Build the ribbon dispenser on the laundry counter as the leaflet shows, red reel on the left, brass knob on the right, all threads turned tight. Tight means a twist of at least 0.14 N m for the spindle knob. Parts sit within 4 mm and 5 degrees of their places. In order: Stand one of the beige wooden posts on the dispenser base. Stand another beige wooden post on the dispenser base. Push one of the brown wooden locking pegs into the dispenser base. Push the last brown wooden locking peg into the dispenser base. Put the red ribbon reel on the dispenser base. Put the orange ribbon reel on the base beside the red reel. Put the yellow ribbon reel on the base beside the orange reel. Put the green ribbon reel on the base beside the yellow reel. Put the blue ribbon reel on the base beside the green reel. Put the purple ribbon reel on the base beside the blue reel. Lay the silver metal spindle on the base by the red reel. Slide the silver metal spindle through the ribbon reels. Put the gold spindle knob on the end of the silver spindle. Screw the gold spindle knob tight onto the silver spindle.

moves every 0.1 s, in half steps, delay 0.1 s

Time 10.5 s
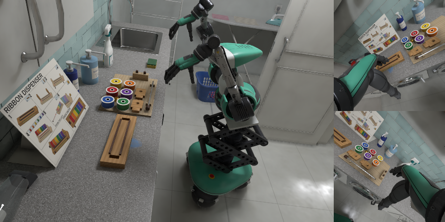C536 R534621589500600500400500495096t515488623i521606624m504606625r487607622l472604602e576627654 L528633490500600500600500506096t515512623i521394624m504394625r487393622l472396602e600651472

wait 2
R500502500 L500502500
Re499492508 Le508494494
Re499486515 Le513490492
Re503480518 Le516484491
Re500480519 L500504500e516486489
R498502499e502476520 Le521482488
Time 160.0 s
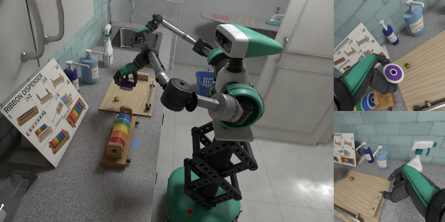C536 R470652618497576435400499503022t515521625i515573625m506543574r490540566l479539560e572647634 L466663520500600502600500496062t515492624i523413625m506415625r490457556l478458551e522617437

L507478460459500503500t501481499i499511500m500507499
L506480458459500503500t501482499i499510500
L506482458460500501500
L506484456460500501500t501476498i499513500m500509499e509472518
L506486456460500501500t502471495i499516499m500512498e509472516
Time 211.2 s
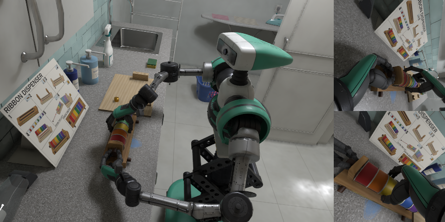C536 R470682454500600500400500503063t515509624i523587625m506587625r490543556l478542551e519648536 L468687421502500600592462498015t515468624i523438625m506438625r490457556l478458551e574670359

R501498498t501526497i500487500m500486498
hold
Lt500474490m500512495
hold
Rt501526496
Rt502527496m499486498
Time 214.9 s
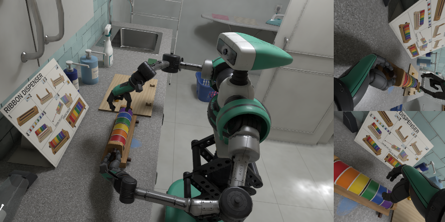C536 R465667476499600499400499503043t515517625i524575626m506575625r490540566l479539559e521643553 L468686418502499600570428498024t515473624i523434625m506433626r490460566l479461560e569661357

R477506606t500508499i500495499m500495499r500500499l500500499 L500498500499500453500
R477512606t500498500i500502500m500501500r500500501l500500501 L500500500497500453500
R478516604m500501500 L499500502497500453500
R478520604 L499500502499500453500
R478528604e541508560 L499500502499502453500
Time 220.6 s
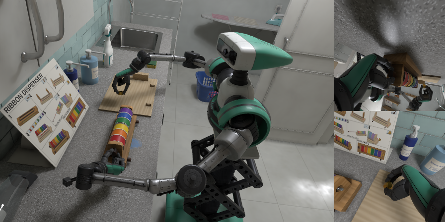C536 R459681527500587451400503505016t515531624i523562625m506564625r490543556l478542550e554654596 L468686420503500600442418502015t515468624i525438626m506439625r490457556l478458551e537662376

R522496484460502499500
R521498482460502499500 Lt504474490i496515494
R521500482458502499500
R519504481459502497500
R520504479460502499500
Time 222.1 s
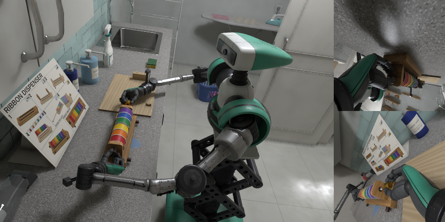C536 R471682508497501400401511503016t514531624i524562625m506564625r490543556l478542550e572679594 L468686420503500600442418502015t515468624i524438625m506439625r490457556l478458551e537662376

R501504473
R501502484
R501500492
hold
hold
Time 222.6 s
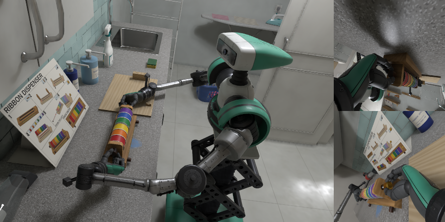C536 R471684502498499400401512502016t514531624i524562625m506564625r490543556l478542550e570682591 L468686420503500600442418502015t515469624i524438625m506439625r490457556l478458551e537662376

hold
Rt504525490m500486493
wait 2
R501498498
R501498496500502500500 Lt502474489
R501498492
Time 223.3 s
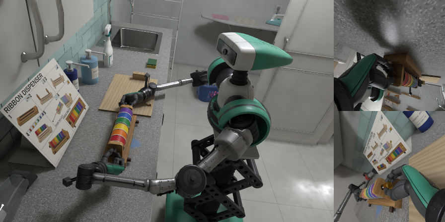C536 R471684501498499400401512502016t515531624i524562625m506564625r490543556l478542550e570682591 L468686420503500600442418502015t515469624i524438625m506439625r490457556l478458551e537662376

R501496490
R499496489499500502500
R499498491
R501500492
R500500494
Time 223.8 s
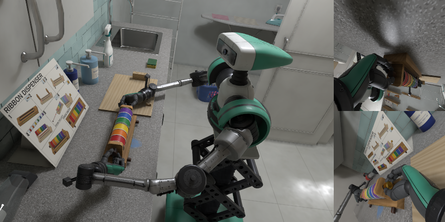C536 R471683499497498400401511503016t515531624i524562625m506564625r490543556l478542550e569682590 L468686420503500600442418502015t514468624i524438625m506439625r490457556l478458551e537662376

hold
hold
hold
R501500498
R501500496
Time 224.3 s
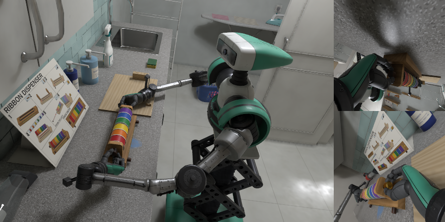C536 R471683498497498400401511503016t515531624i524562625m506563625r490543556l478542550e569682590 L468686420503500600442418502015t514468624i524438625m506439625r490457556l478458551e537662376

R501500496
R499500496499500496500 L500498500501500503500
R502500494499498472500 L500498500501500522500
R501498496499498447500e459404541 L500498500502500545500e540498463
R500500500499500432500 L501498503502500558500
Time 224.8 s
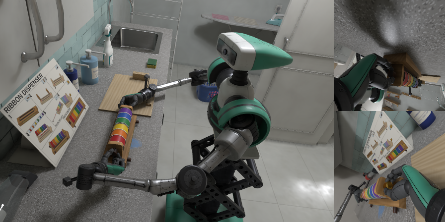C536 R471683497497498400402519502016t515531624i524561625m506563624r490543556l478542550e567678592 L468686420502500600447415501015t514468624i524438625m506439625r490457556l478458551e538662375

R502500501498500419500e460410520 L502500501502500568500
R501500503497500402500 L502500501503500579500
R499500502496498391500 L502498501504500590500
R499500502498498387500 L502498501504500594500
R499500502496498385500 L500498500504500594500
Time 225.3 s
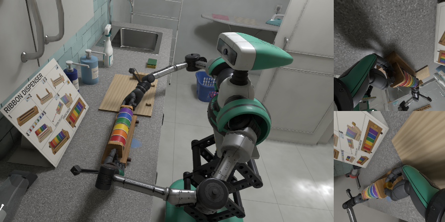C536 R471684498496498400443582500016t515531624i524561624m506563624r490543556l478542550e556658596 L468686420503500600509400500015t514468624i524438625m506439625r490457556l478458551e555662363

R499500502497498383500e431484454 L500498500504498594500
R499502502496496385500 L501498498504498596500
R500500500494496386500 L503498499504500596500e548524495
R500500500494498384500 L501498498506500597500
R500500500494498384500 L499498496506500597500e532612549
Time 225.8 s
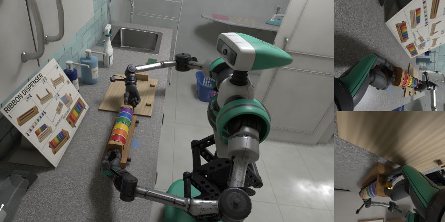C536 R471684498497499400541591498016t515531624i524561625m506563624r490543556l478542550e539655584 L468686420503501600581442498015t514468624i524438625m506439625r490457556l478458551e571664358

R501498498495498414500 L501502492503498573500
R500498500496498461500 L500502494503498535500
R503498503 L501498496
hold
hold
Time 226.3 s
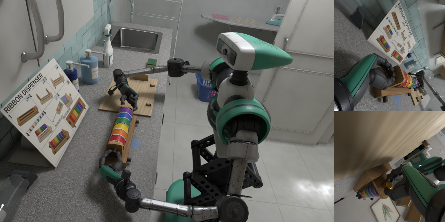C536 R471684498498499400586552497016t515531624i524562625m506564625r490543556l478542550e530657570 L468687420502500600599488498015t514468624i524438625m506439625r490457556l478458551e575681366

hold
hold
hold
hold
hold
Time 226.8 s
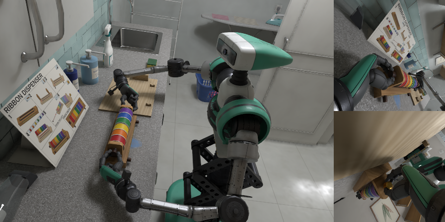C536 R471684498498499400586552497016t515531624i524562625m506564625r490543556l478542550e530657570 L468687420502500600599488498015t514468624i524438625m506439625r490457556l478458551e575681366

hold
hold
hold
hold
Rt502515495i499494498m499491497 Lt502484495i498510497m500507498
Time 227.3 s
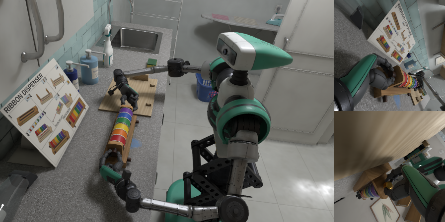C536 R471684498498499400586552497016t515531624i524562625m506564625r490543556l478542550e530657570 L468687420502500600599488498015t514468624i524438625m506439625r490457556l478458551e575681366

Rt500503500i500499500m500498500 Lt500497500i500502500m500501500
Rt500499500i500501500m500501500 Lt500501500i500499500m500499500
Rt500498500i500501500m500501499 Lt500501500i500499500m500498500
Rt500498499i500502499m500502499 Lt500501499i500498499m500498499
R500498500500500500500i500502500 Lt500502499i500497499m500498499
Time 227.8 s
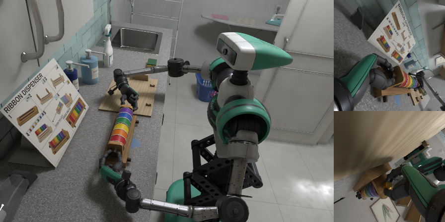C536 R471684498498498400585552497021t515529624i524564625m506566625r490543556l478542550e530657571 L468687419502500600599487498019t514471624i524437626m505436626r490457556l478458551e575681366

Rt500498500m500502500 Li500497500
R500500500t500499500i499501500m500501500 Lm500499500
R501500503500500506500 L501500498500500494500
R501498509502500520500m500499500 L500500494500498481500t501500501r500502502l500501502
R502496513506502540500t500499500r500499502l500499501 L501500490500500462500r500501504l500501503
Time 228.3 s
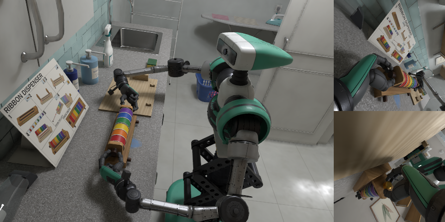C536 R471684498498498400585553497025t515527624i524566625m506568625r490543556l478542550e530657571 L468687419502500600599486498024t514473623i524433626m505434625r490457556l478458551e575680365

R501496511506502570500l500500502e537480561 L500498494499500441500t501500501m501499500r500502507l501502506
R501498504505500592500e549482569 L501498498496500423500l500501503
R501498503504498601500r500500502l500500501 L500498500496500417500r500501503l501502504
R502498501504500602500r500499502l500499501 L499500497496500417500r500500502l501501503
R502500501504500602500 L497500497496500417500r500500502l501501503
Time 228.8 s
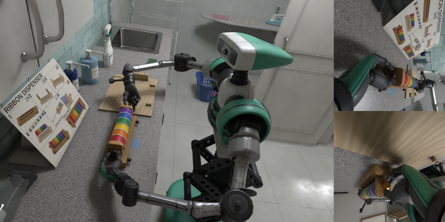C536 R471684500497500400537593499025t515526623i523566625m506567625r490542558l478542552e540654585 L468686418502499600578437498024t515473624i524433626m506433625r490459563l478460556e571664358

R502500501504500602500e565500551 L499500497496500417500r500500502
R502500501504500602500r500500502l501500502 L500498500496500417500r500500502l500500501
R502500501504500602500t500500501i500501501m500501501r500499503 L499498502496502417500
R502500501504500602500r500498503l501498503 L499500504498502417500r500501501
R502500501503502598500m500501500r500498503l501498503 L499500504499502422500
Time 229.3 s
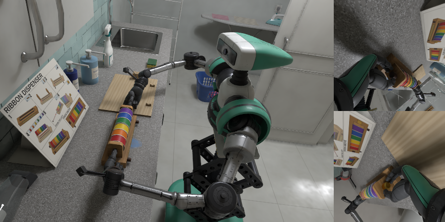C536 R471684500498500400448585501026t515526624i523567625m506567625r490541561l478541554e556656597 L468686417501499600514401499024t515473624i524433626m506433625r490459565l479461559e557662362

R502502501502500587500r500500502l500499504 L499500504498502430500
R501502498502500577500r500500502 L499498504498502438500
R499504496502502564500r500500502l500500502 L500498506499502447500
R499504491498502550500r500500502 L502500513500502456500
R499504491497502533500 L501500515497502470500
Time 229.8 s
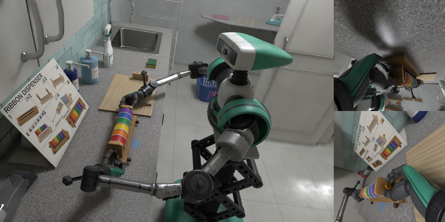C536 R472684499498501400404527502026t515526624i523567626m506568625r490540565l478539559e566672595 L468686418502500600455411501024t515473624i524433626m506433625r490460566l479461559e541662373

R499504496497502516500 L501500511499502485500
hold
hold
hold
hold
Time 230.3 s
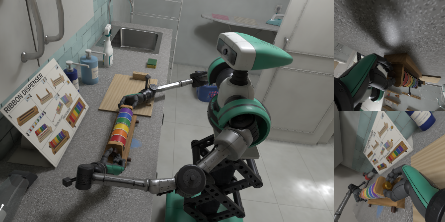C536 R471684498496499400401512503026t515526624i523567626m506568625r490540566l479539559e570683590 L468687420503500600442418502024t515473624i524433626m506433625r490460566l479461559e537662377

Rt500503500i500497500m500498500 Lt500498500i500503500m500502500
Rt500505500i500494500m500495500 L500498500t500495500i500506500m500504500
Rt500505500 Lm500504500
Rt500500499i500494500m500495500 Lt500496500i500506500m500504500
Rt500500499i500499499m500495500 Lt501497499i500503499m500501499
Rt501509498i499495498m500498499r500500499 Lt501488497i499506498m500505498r500499498l500500498
Rt502519495i499492497m500495497r500500497l501501498 Lt502480493i498509496m499508496r500500497l501500497
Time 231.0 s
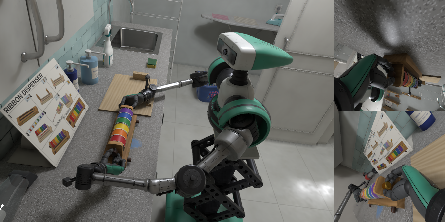C536 R471684498496499400401512503021t515527624i524563626m506563626r490540566l479539559e570683590 L468687420503500600442418502018t515470625i524438626m506436625r490460566l479461559e537662377

R502498501t503525493i498488497m499493496 Lt502479492i498511496m499509496
R500498500501500498500i498488496m499492496r500500497l501500497 L501500498499500502500t502479493i498512496m499510496r500500497l501499497
R501498498499498477500t503522493m499491496r500500497l500500498 L501500498501500522500r500500497
R501496498498498449500t503521493i498487496r500500497l500500498 L501500498502500543500l500500498
R500496500497500434500r500500497l500500498e454390542 L503500499502500556500t502482494m500508497r500500497l500500498e551500454
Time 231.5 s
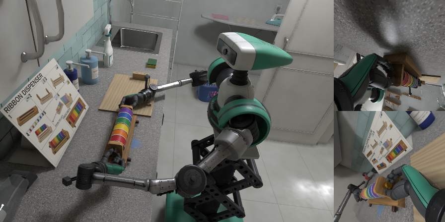C536 R471684498497499400402518502017t514531624i524563626m506562625r490540562l479539556e568679592 L468686420503500600447415502015t515468624i524438625m505437624r490460562l479460555e538662376

R499498502497500421500 L503500499501500566500t501486496i498509498m501506499l500500498
R497498501498500404500r500501497l500501498 L503500499501500578500m501506498r500499497l500499498
R497498501498500392500 L502498501502500587500t501482494i498510496m500507497l500499498
R497498501498500386500r500501498l500501498 L500498500505500592500t501479493i498511496m500508497
R498498499496498385500 L501498498504500594500i498512496r499499499l500499499
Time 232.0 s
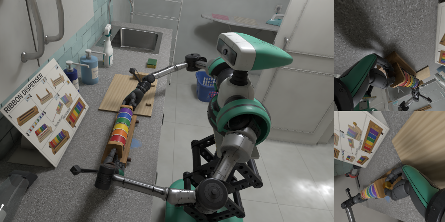C536 R471684498497498400441581501017t514530624i524563626m506562625r490540558l479540553e556658597 L468686420503501600508400500016t515469624i524438626m506438625r490459558l479460552e554663363

R497498497496498385500r500501498l500501498e430486451 L501498498504500596500m500509496r499499499l500499499
R497500497494498384500 L501498498506500597500
R499500497494498384500 L500498500506500597500r500499499
R499500497494498384500t505522493r499502499 L498498499506500597500
R499500497494498384500e434510413 L499498497506500597500e532592538
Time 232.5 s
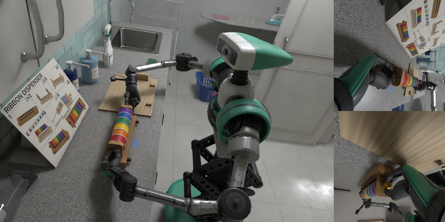C536 R471684498496499400539592498017t513530624i524562626m505562625r490541556l478542551e540655584 L468686420504501600580441497015t515468624i524438626m506438625r490458556l478458551e571665358

R499500496494498410500 L500502494504498575500
R499500497495498452500 L500502494502498539500t500485495i498509497m500506498r500499499
Lt500483495
R502500501 L501496498t501481493i498511496m500508497
Lt501479492i498512496m500509496
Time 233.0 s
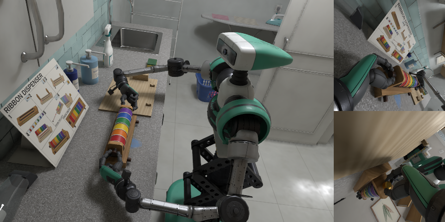C536 R471684498497500400586551498017t514530624i524562626m505562625r490543556l478542551e530657570 L468687419502501600599488498016t515469624i524438626m506437625r490457556l478458551e575680365

hold
hold
Lt502479493
hold
hold
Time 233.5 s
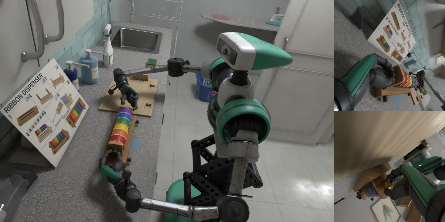C536 R471684498498500400586551498017t514530624i524563626m505562625r490543556l478542551e530657570 L468687419502501600599488498015t515469624i524439626m507437625r490457556l478458551e575680365

hold
Rt503512497i499493498m500495499 Lt501488497i499506498m500505498
Rt500501500i500499500m500499500 Lt500499500i500501500m500501500
Rt500499500i500501500m500501500 Lt500501500i500499500m500499500
Rt500499500i500502500m500502500 L501498498500500500500t500501500i500498500m500498500
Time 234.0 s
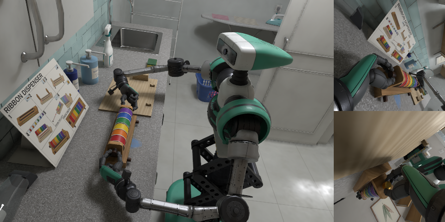C536 R471684498497499400586552498019t514529625i524563626m505563625r490543556l478542551e530657570 L468687419502501600599488498018t514470625i524438626m507437625r490457556l478458551e575680365

Rt500499499i500502499m500502499 Lt500501500i500498500m500498500
Rt500498500i500503500m500503500 Lt500502500i500497500m500498500
Rt500496500i500503500m500503500 Lt500503500i500497500m500497500
Rt500497500m500502500
Rt501499500i500502500r500499502l500500502 Lt501501500i500498500m500500499r500502504l500501503
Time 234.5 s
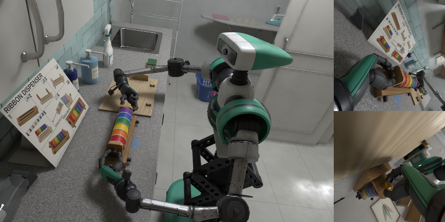C536 R471684498497499400586552497026t513525625i524567626m506567625r490543556l478542551e530657570 L468686419502501600599488498024t514473625i524434626m507433625r490457556l478458551e575680365

Rr500498506l500499504 Lm500501500r500501503
R501500503502500507500r500499505l501497505 L501500498501500492500i499499500r500502507l501502506
R501498511503500522500t501501500i500500499m501501501r500497505l501498505 L502500494501500479500r500501504l500501504
R499496515504500544500r500498504l500500503 L503500492501500458500l500500503
R501498511503500573500i500499500l500500503 L501500496498500436500r500500502l500500502
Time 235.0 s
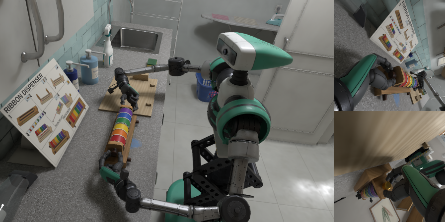C536 R471684499497500400580560498027t515525624i524568625m506568625r490540562l479539557e531657572 L468687418502500600597478498026t515474625i524433626m507433625r490459562l478460557e575678363

R501498503502500594500r500500502e551486570 L499498497496500423500r500500502
R502498501504500601500r500501502 L499498497496500418500r500500502
R502498501506500603500l501500501 L501500496496500417500r500500502l501500501
R502500501504500602500 L499500496496498417500r500500502
R502498501504500602500 L499498497496500417500l500500501
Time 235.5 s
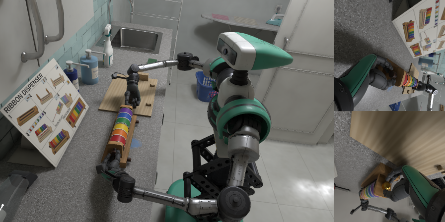C536 R471684499498500400508600500027t515526624i524568626m507568626r490540565l479539559e544654588 L468686418502499600560420498026t515474625i523433626m507433625r490459565l479460558e568662358

R502500501504500602500e560506541 L497498501496500417500l500501501
R502500501504500602500 L499500502496500417500
R502500501504500602500 L499500502496502417500
R502500501503500598500 L499498504499502422500
R502502501501500585500 L498498506498502430500
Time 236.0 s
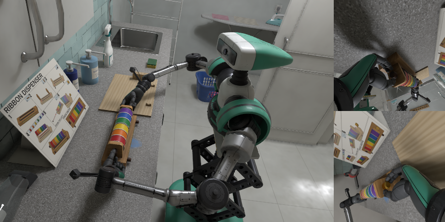C536 R471684499498501400425567502027t515526624i524568626m507568626r490540566l479539560e558658597 L468686417502500600490400500026t515474625i523433626m507433625r490460566l479461560e553662364

R500502500501500574500 L499500504499502439500
R499504497500502563500 L499500508499502447500
R499504491498502550500 L499500515499502458500
R501504492497502533500 L501498515499502472500
L501500509500500487500
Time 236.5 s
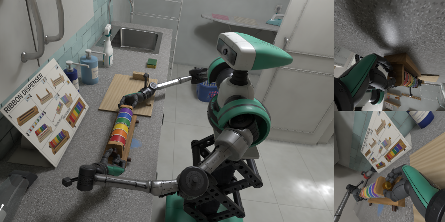C536 R471684498498500400401515502027t515526624i524568626m507568626r490540566l479539560e568678592 L468686419502500600445416501026t515474625i523433626m507433625r490460566l479461560e538662375

hold
hold
hold
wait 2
Rt500505500i500494500m500494500 Lt500494500i500506500m500505500
hold
